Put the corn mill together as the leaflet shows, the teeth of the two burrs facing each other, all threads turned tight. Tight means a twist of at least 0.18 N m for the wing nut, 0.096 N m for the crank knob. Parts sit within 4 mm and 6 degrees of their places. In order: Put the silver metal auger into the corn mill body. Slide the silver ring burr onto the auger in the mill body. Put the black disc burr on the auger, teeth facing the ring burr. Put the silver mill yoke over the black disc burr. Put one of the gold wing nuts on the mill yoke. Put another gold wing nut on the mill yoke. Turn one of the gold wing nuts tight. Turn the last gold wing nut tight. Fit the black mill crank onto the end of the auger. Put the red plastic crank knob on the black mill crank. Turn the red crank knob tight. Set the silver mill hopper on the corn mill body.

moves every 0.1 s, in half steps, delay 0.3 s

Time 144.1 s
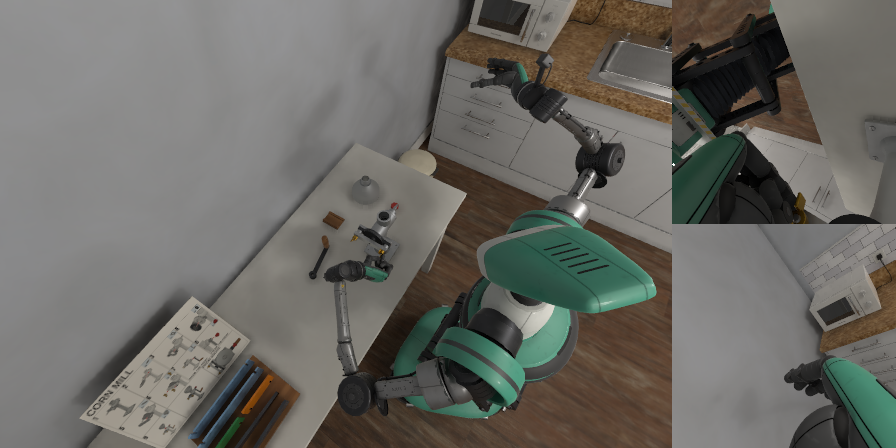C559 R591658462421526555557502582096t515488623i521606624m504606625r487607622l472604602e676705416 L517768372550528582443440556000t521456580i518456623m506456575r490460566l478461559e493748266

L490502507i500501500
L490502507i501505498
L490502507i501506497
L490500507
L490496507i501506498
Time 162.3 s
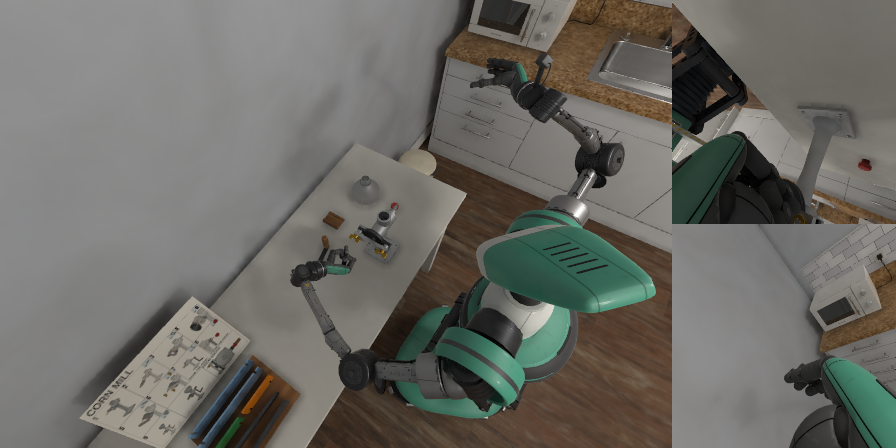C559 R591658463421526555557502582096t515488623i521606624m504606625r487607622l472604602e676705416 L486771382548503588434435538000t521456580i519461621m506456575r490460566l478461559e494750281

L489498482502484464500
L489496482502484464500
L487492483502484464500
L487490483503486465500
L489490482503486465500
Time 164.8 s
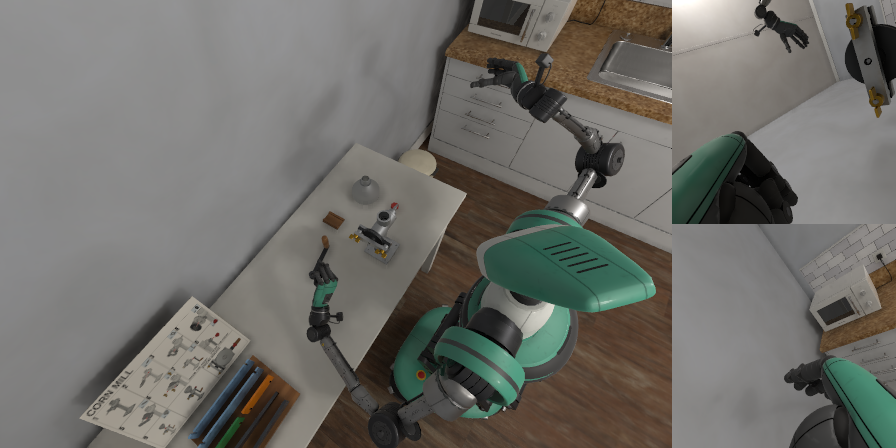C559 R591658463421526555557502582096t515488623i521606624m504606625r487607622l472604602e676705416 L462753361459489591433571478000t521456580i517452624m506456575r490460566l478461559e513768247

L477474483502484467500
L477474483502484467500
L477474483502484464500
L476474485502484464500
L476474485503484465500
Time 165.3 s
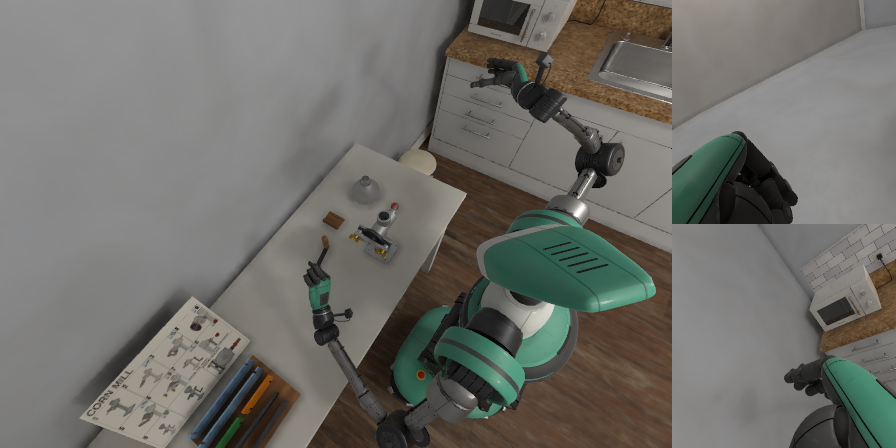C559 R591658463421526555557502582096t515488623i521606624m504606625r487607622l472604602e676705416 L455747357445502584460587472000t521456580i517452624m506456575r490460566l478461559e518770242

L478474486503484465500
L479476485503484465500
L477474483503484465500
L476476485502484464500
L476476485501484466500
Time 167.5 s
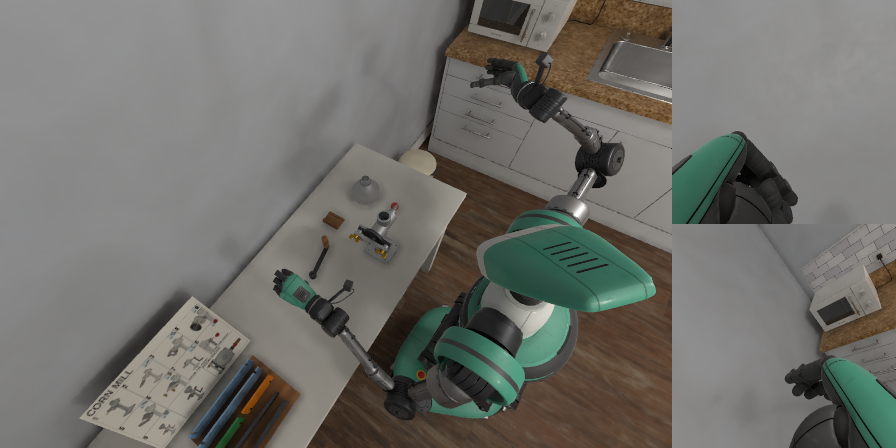C559 R591658463421526555557502582093t515488623i519606624m504587624r487594623l472600605e676705416 L439733346441553561551583477000t521456580i517452624m506456575r490460566l478461559e524783265

Rl501500484
Rr500501497l501500498
R502504494504494498500t500505501i499495501r500500498l500500497
R506510482509480494500t500511501i499489501
R503516475513470492500t500512501i500489501l500501497
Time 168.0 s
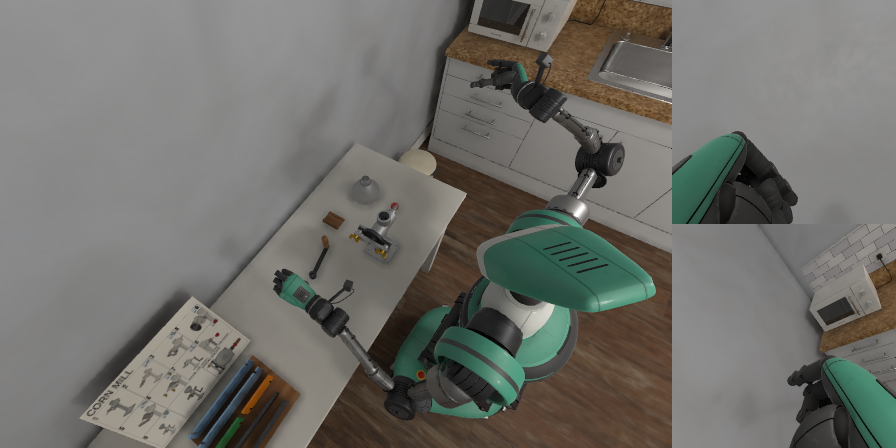C559 R591658463421526555557502582072t515488623i516605624m506543575r490540568l478539562e676705416 L439733346441553561551583477000t521456580i517452624m506456575r490460566l478461559e524783265

R495524476514466491500t500511499i500488496
R487532480516468489500t500510494i500487488
R480538483518468489500t500512487i501486483
R474544485520470487500t500512484i501489487
R464550491521470485500t501510487i502490493
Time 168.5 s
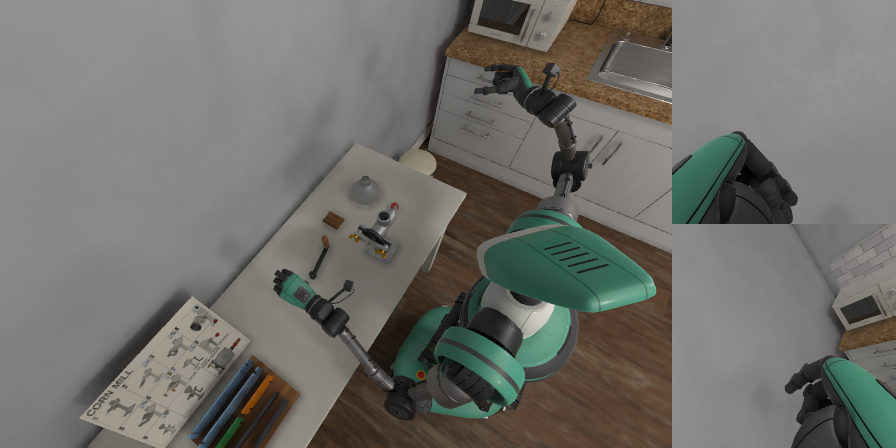C559 R591661458413526543542493590052t515500624i515592625m506543575r490540566l478539560e664724426 L439733346441553561551583477000t521456580i517452624m506456575r490460566l478461559e524783265

R455556497524472485500t501511493i500497498
R444562501524474485500t500503498i500496500
R436570505525478483500t500505500i500497500
R432574507526478482500t500502500
R428576509527480483500
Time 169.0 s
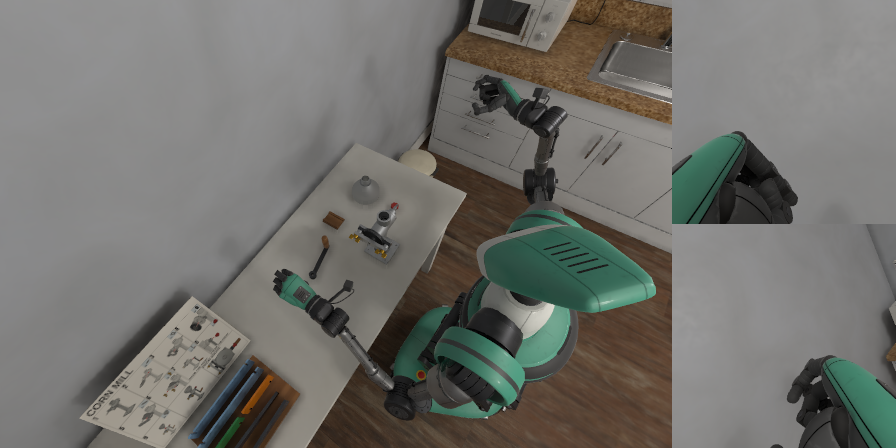C559 R583673455408532524516473595025t516518607i517573608m506543575r490540566l479539559e651746426 L439733346441553561551583477000t521456580i517452624m506456575r490460566l478461559e524783265

R427576511527484483500t500499499i500498499m500500499
R426578512527488483500t500505498i501493497m500500497r500500498l500500498
R426578512529490484500t500500499i500499500m500500499r501500500l501500500
R426580512530490483500t501504499i501497499m500500499r500500498l500500499
R429580512532492484500t500499501i499504502m500500502r500500501l500500501
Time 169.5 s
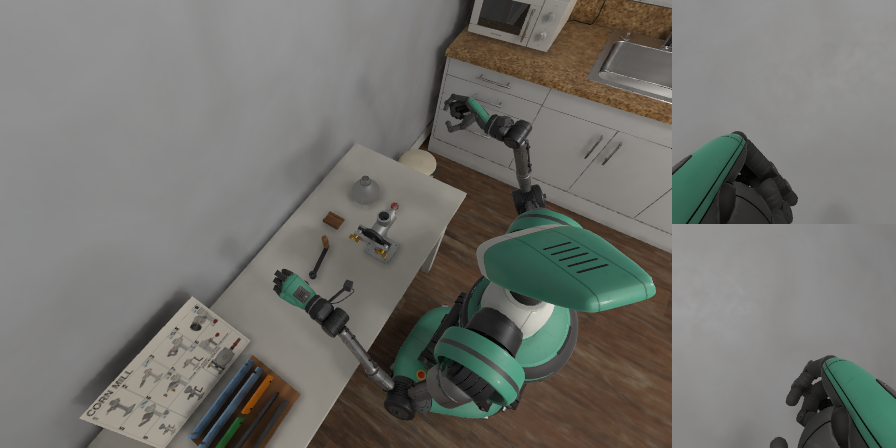C559 R566692457411542516493452587019t516522606i517570607m506543575r490540566l479539559e648761419 L439733346441553561551583477000t521456580i517452624m506456575r490460566l478461559e524783265

R432578512533496482500t500499501l500500501
R433578510535498483500t500498501
R437576508535500483500
R444572506534500485500
R452566502534502485500e491516488
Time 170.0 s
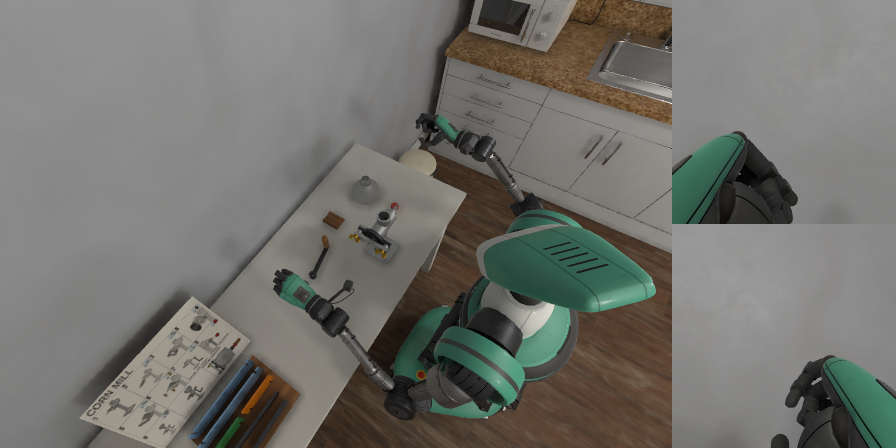C559 R548712461417551522478433571017t517524606i517569607m506543574r490540566l478539559e649767414 L439733346441553561551583477000t521456580i517452624m506456575r490460566l478461559e524783265

R456564499534504485500e489518484
R467550498528504489500e488518486
R484524498e494510491
Re500504497
hold
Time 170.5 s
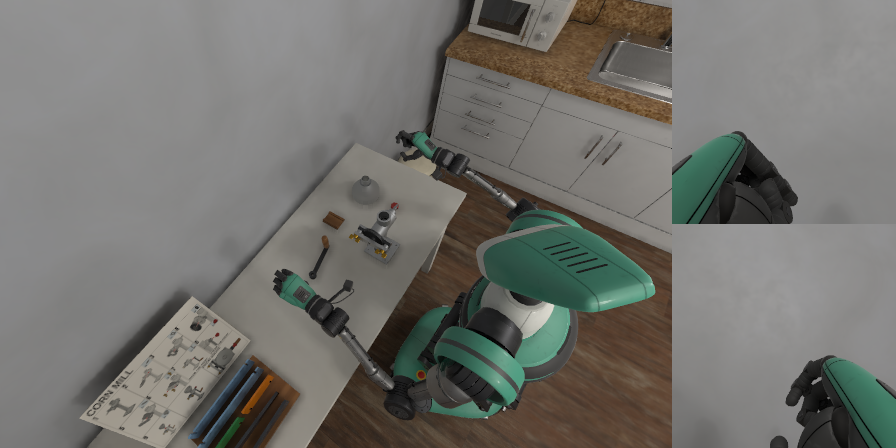C559 R534731464425554539468419549018t517523606i517570608m506543574r490540566l479539560e646772411 L439733346441553561551583477000t521456580i517452624m506456575r490460566l478461559e524783265

hold
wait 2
B500502500
B500509500
B500519500
R496498495 B500529500
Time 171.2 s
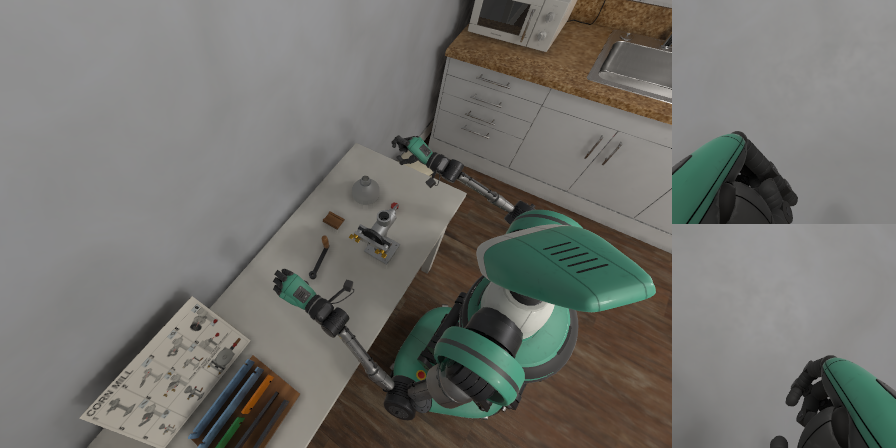C559 R532734464427553543466417544018t517523606i517570608m506543574r490540566l479539560e645773410 L439733346441553561551583477000t521456580i517452624m506456575r490460566l478461559e524783265

B500538500
B500546500
B499553500
B499558500
B499561500
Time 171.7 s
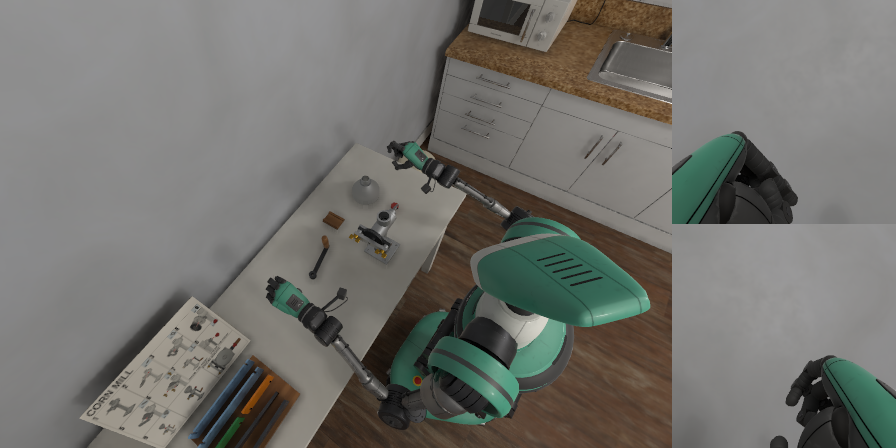C559 R526734456427553543466417544018t517523606i517570608m506543574r490540566l479539560e639773402 L433733338441553561551583477000t521456580i517452624m506456575r490460566l478461559e517783257

B500562500
B500562500
B500560500
B500556499
L502498501 B499550500
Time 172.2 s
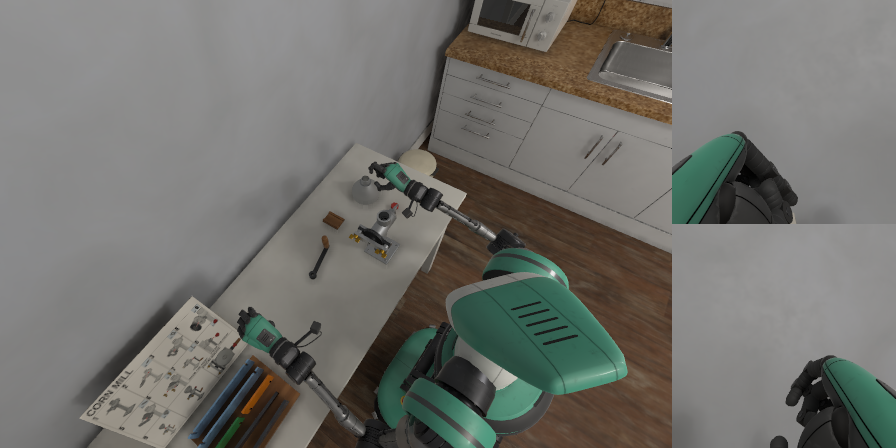C559 R508734433427553543466417544018t517523606i517570608m506543574r490540566l479539560e621773379 L415733315441553561551583477000t521456580i517452624m506456575r490460566l478461559e500783234

B499543500
B499534500
B500525499
B500515500
hold
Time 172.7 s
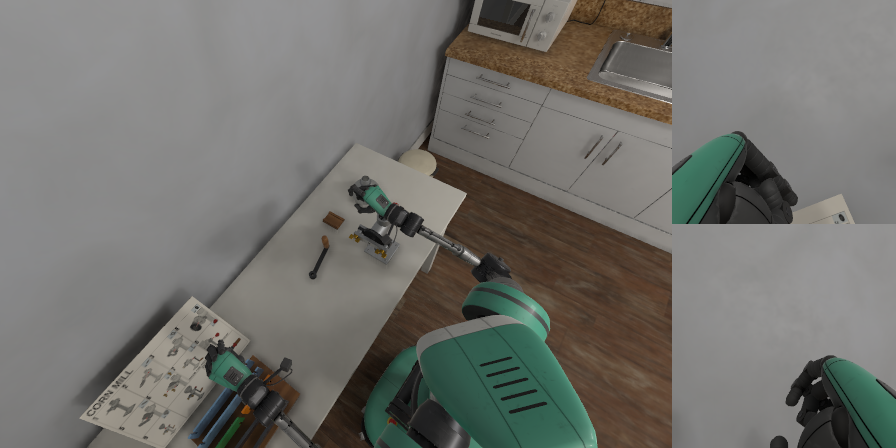C559 R491734411427553543466417544018t517523606i517570608m506543574r490540566l479539560e604773358 L398733293441553561551583477000t521456580i517452624m506456575r490460566l478461559e483783213

hold
hold
hold
hold
hold
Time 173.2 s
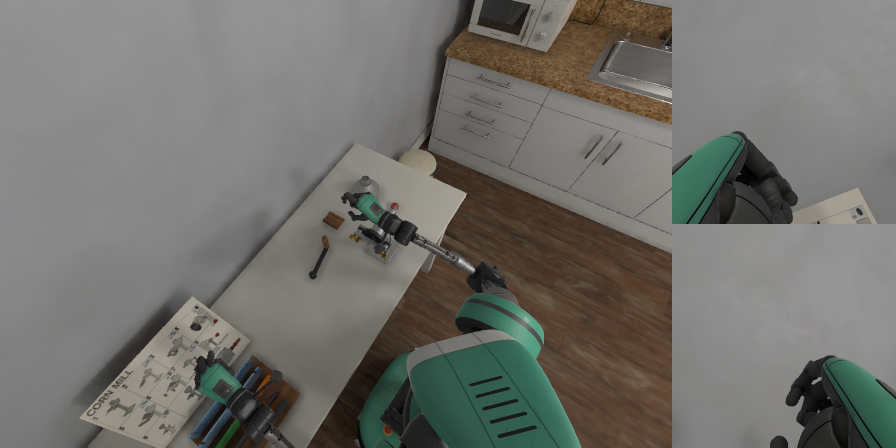C559 R487734406427553543466417544018t517523606i517570608m506543574r490540566l479539560e600773352 L394733288441553561551583477000t521456580i517452624m506456575r490460566l478461559e479783207

hold
hold
hold
hold
R495506484502508487500
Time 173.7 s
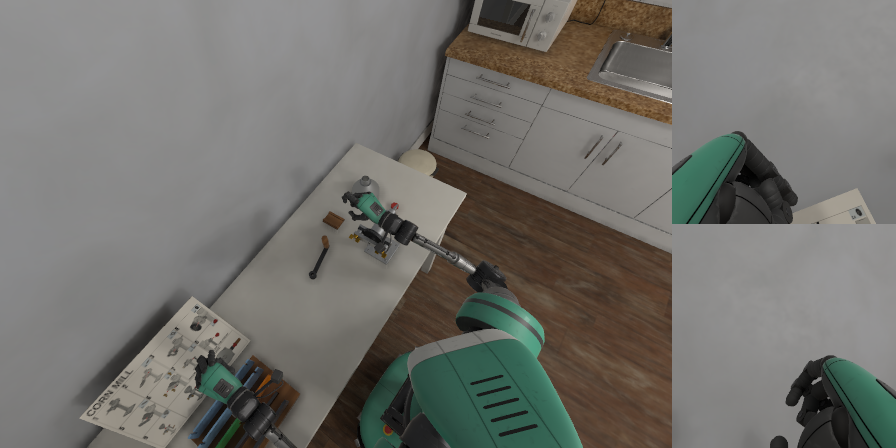C559 R487734406427553543466417544018t517523606i517570608m506543574r490540566l479539560e600773352 L394733288441553561551583477000t521456580i517452624m506456575r490460566l478461559e479783207

R488516466502514474500
R476528452503516465500
R466540445502514464500
R458554442500510463500
R456566442499506462500
